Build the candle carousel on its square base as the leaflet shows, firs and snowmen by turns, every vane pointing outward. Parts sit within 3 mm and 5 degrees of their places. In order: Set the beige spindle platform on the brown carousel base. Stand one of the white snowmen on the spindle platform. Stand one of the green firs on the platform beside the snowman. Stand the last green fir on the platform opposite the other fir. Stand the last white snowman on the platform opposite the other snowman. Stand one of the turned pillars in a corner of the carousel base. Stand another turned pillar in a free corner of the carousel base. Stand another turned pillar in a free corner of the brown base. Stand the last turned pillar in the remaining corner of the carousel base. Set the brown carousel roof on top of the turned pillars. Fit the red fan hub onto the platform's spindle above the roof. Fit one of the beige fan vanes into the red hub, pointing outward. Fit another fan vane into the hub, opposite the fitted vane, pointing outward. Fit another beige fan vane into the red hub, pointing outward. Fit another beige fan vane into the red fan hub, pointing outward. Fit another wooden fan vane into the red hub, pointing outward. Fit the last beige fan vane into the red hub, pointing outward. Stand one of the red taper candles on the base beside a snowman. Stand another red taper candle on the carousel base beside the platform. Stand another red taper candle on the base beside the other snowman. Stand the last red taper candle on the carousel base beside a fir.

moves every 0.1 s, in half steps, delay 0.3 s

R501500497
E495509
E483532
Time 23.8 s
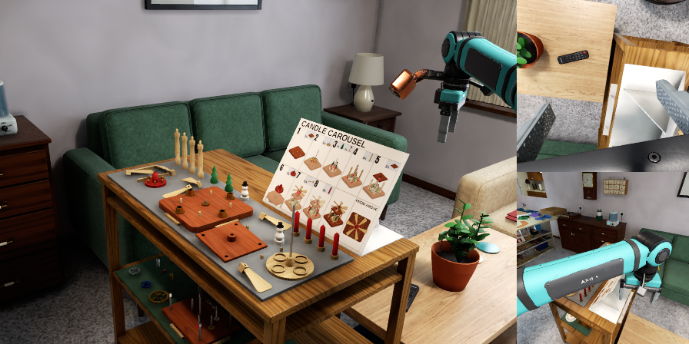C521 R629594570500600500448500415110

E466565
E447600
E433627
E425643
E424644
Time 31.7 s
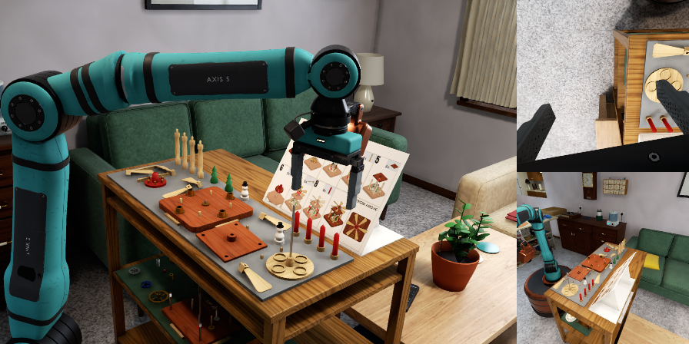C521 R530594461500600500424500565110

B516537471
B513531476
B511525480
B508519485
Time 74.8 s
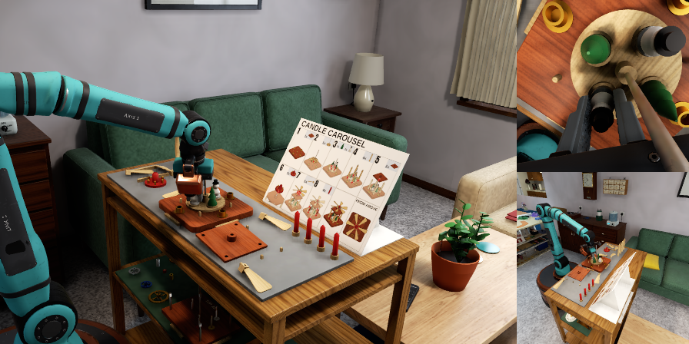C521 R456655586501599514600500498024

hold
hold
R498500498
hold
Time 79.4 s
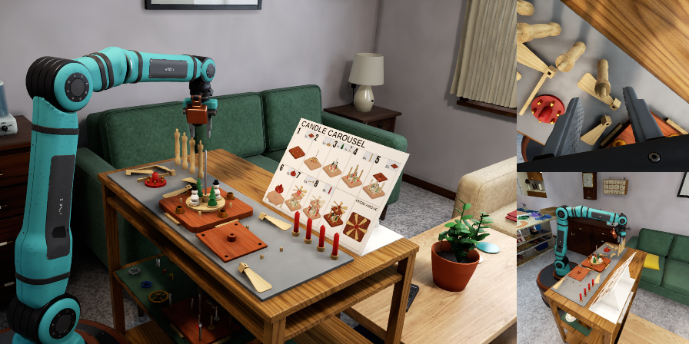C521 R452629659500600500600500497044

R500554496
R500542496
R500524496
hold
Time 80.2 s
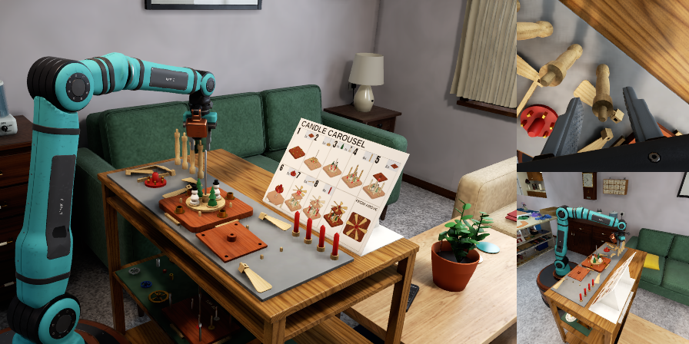C521 R452640659500600500600500497044

hold
hold
hold
R500482498
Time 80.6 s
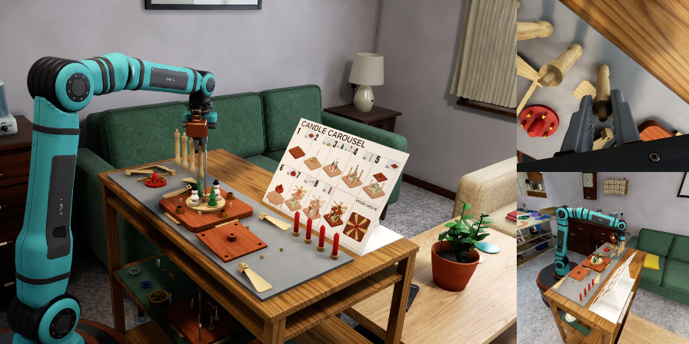C521 R452640659500600500600500497019

R500462494
R499434478
R501418456
R504422420
R505434392
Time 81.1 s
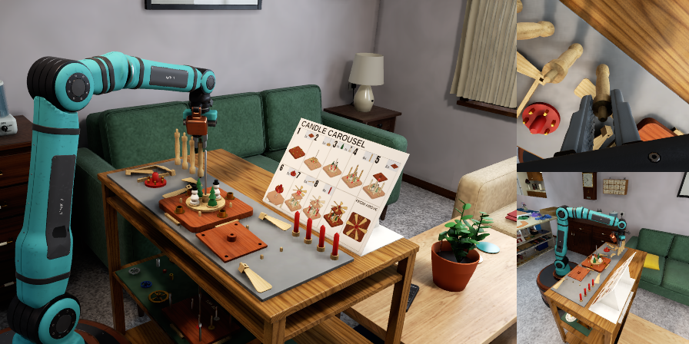C521 R452637658500600500600500497019

R507448370
R504452362
R504454360
R502456360
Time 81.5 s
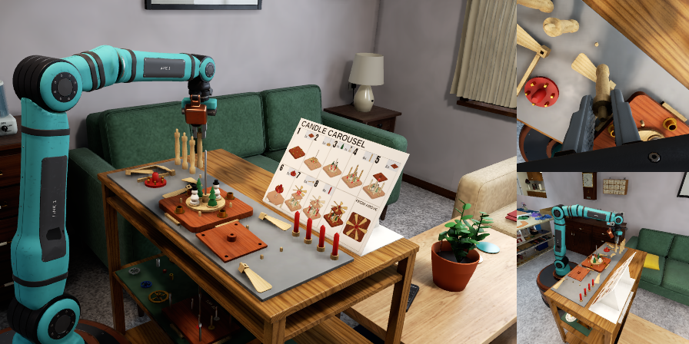C521 R453625646500600500600500497019

R500456360
R498458358
R498462358
R502472356
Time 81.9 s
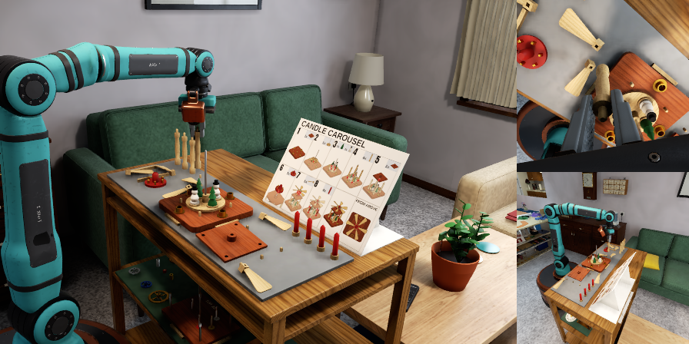C521 R454617624500600501600500497019

R510484356
R518496357
R526516361498500500500
R531538369
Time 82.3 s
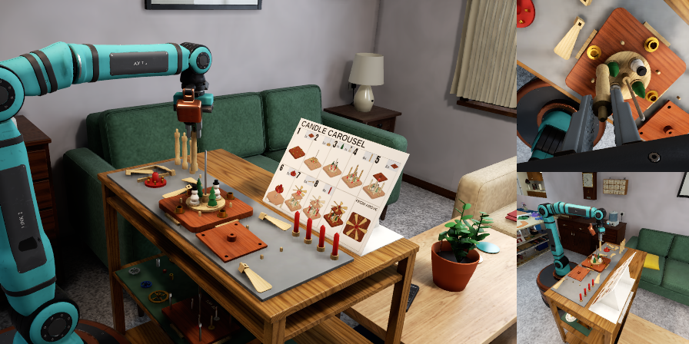C521 R454612601500600501600500497019

R533566393
R530586421
R523588453
R511576476
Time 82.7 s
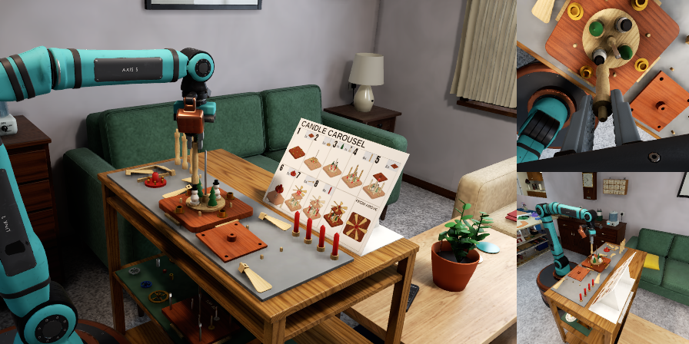C521 R458614580500600501600500497019

R504552490
R500530496
hold
R498506500
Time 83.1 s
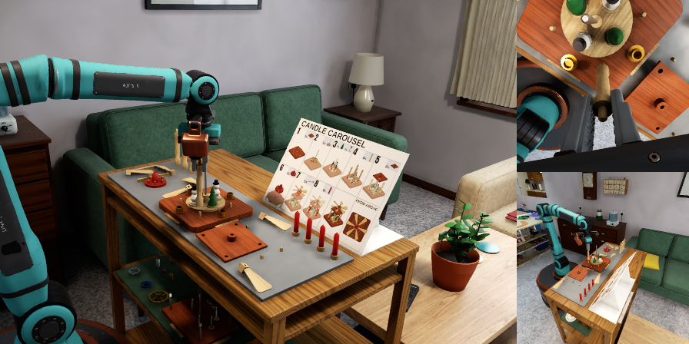C521 R461627572500600500600500497019

hold
R498502500
hold
hold
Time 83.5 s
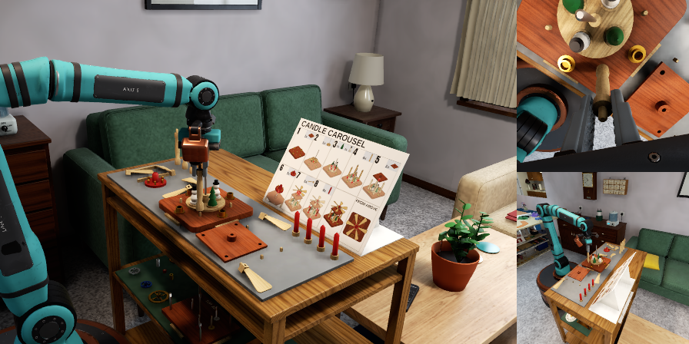C521 R461630572500600500600500497019

hold
hold
R498502500
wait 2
R498506500
R498512500
R498516500
R498518500
R498522498
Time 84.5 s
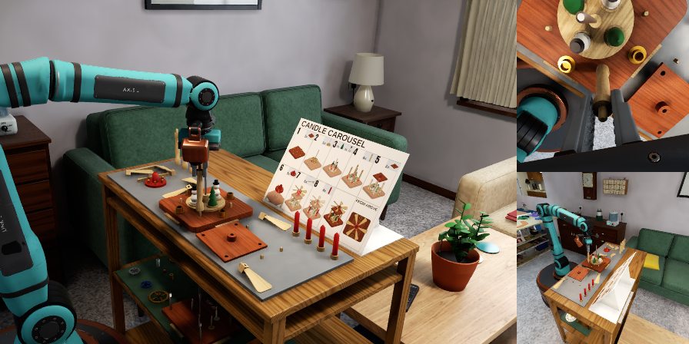C521 R461630572500600500600500497019

R498526498
R498522498
hold
hold
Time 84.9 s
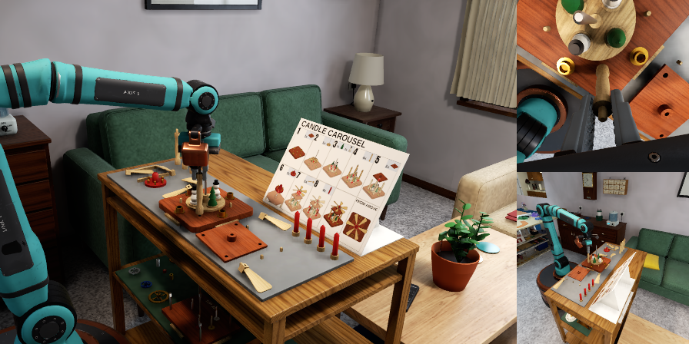C521 R461633572500600500600500497019

hold
R500504500500500500512
hold
hold
hold
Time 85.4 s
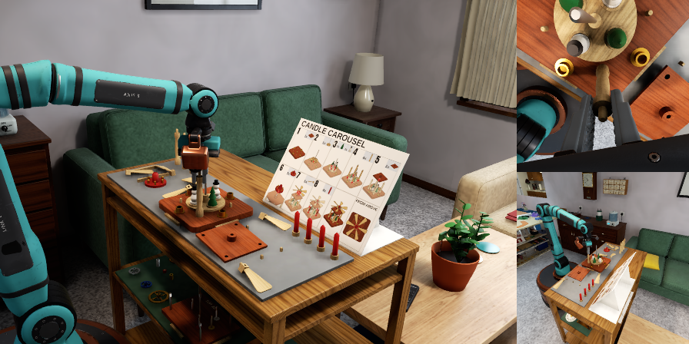C521 R461635572500600500600500497019

hold
hold
R498482498
R498462498
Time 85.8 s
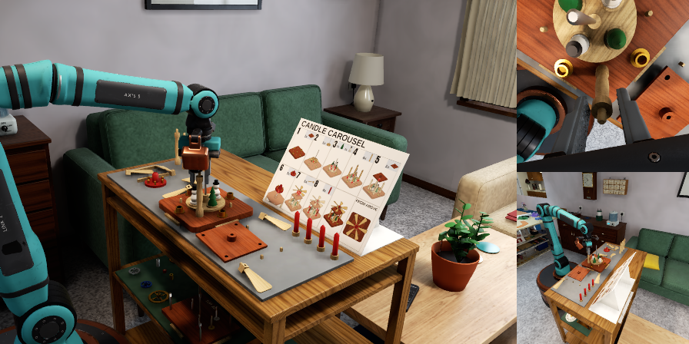C521 R461635572500600500600500497031

R498430500
R496410508500498500500
R493406538
R488416572500494500500
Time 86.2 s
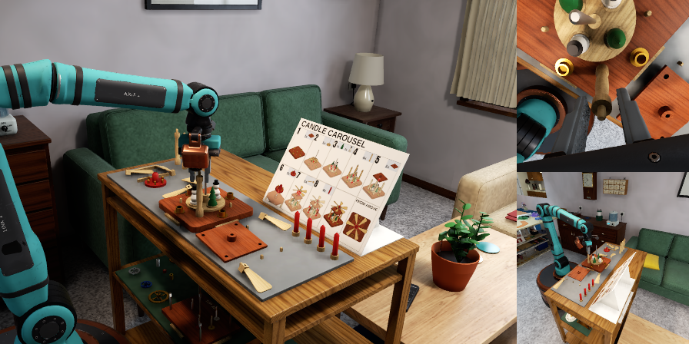C521 R461633572500600500600500497031

R482436606500494500500
R480454626500492502500
R477474636500492502500
R475490640502490502514
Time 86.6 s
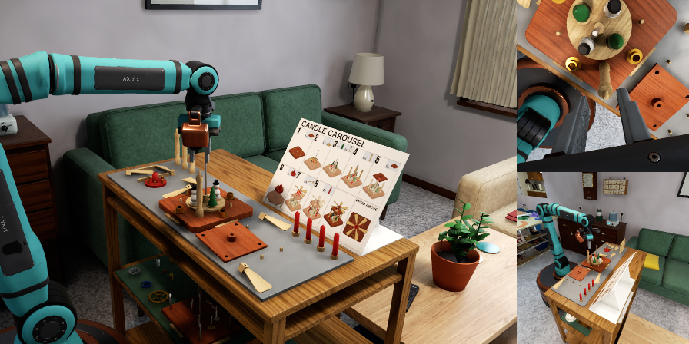C521 R461619576500600500600500498031

R472504640502490500500
R472514639502490500500
R472520639502486500500
R474522641502482500500
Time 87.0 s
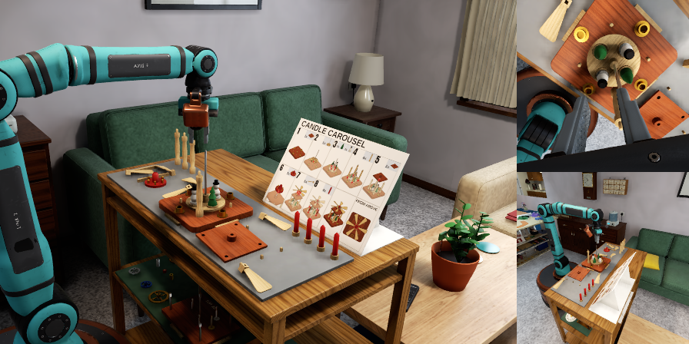C521 R458612597500600499600500503035

R473522640502482500500
R472522642502484500500
R470524639502486500500
R471524639502488500500
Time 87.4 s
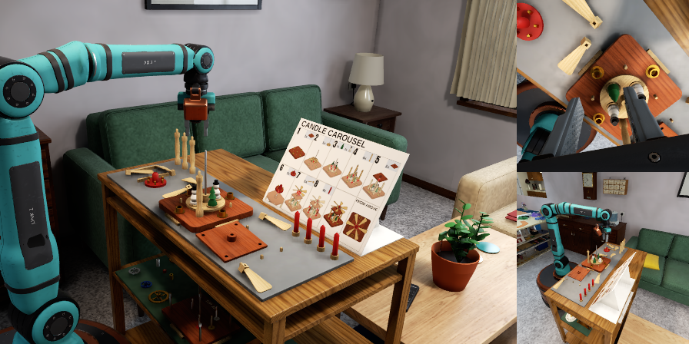C521 R454615620500600499599500510045

R470524639502490500500
R472526637502492500500
R472532627502494500500
R476538611502494500500
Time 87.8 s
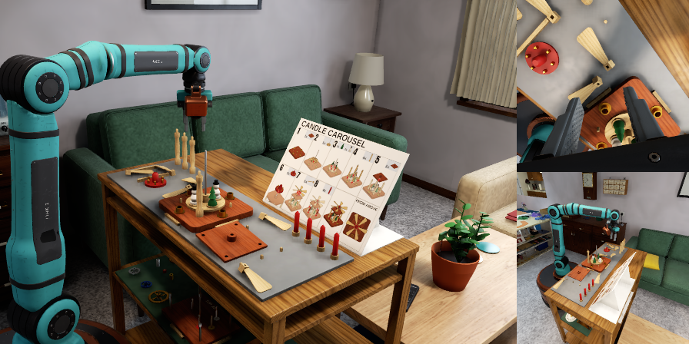C521 R449618642500600500598500519045

R482544580
R489548547
R495536519
R497520503
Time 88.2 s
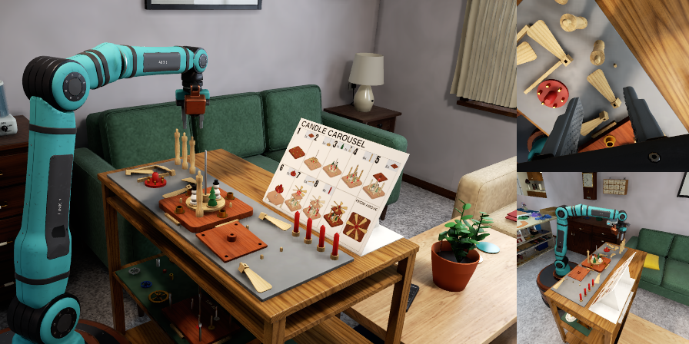C521 R445622664500600500597500523045

hold
hold
hold
hold
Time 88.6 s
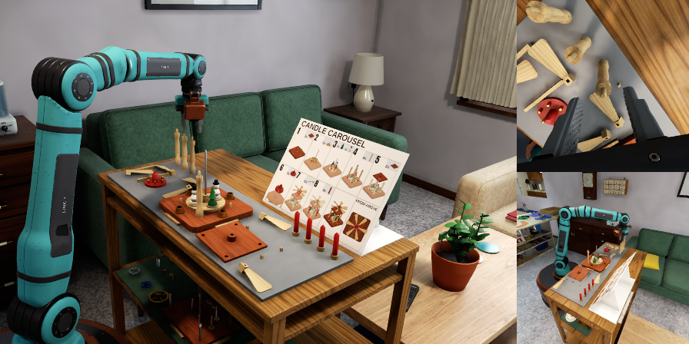C521 R443629670500600500597500524045

hold
R501500496
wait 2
R501514496
R501530494
R501550494498500500500
R501560496
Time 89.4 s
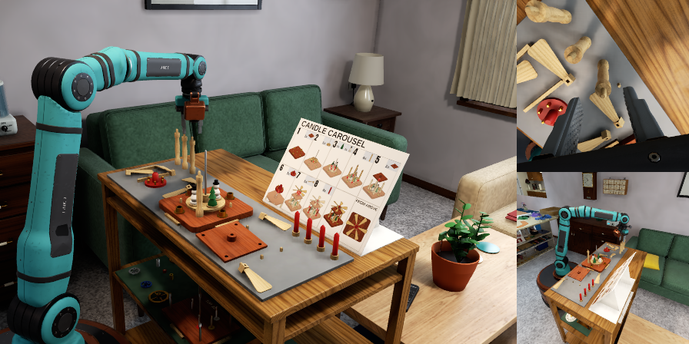C521 R444629670500600500597500524045

R499554498
R499542498
R499524496
hold
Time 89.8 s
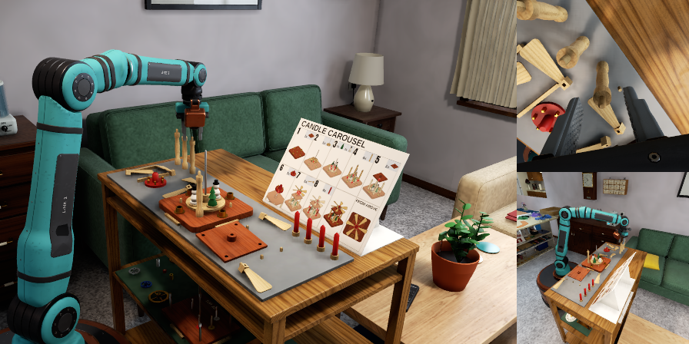C521 R444636669500600499597500524045

hold
R500500498502500500463
hold
hold
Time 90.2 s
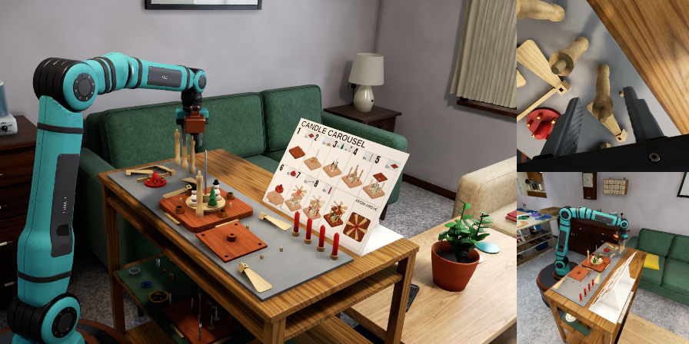C521 R444640669500600499597500524045

hold
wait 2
R499482498
R501460494
R512438476
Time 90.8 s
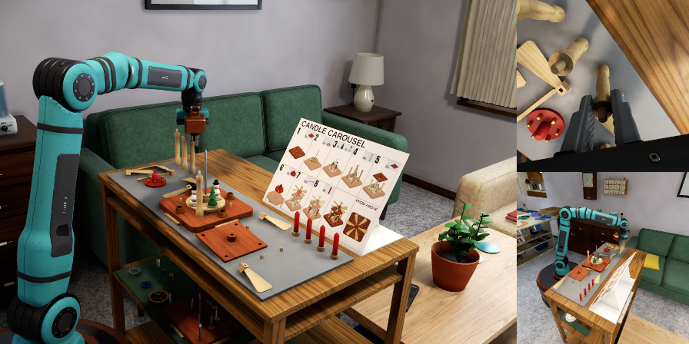C521 R444640669500600500597500524019

R528428451
R546440419
R561458391
R571478375
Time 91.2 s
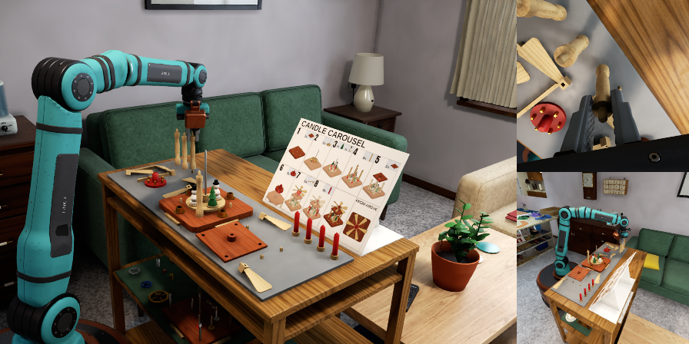C521 R445634668500600500597500524019

R575486370498500500500
R575488370
R575488370
R573490368
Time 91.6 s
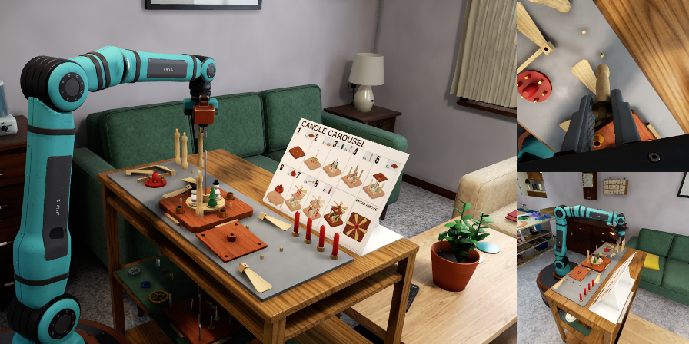C521 R454627652499600501597500524019

R572490365
R566492364
R561492360
R555492359
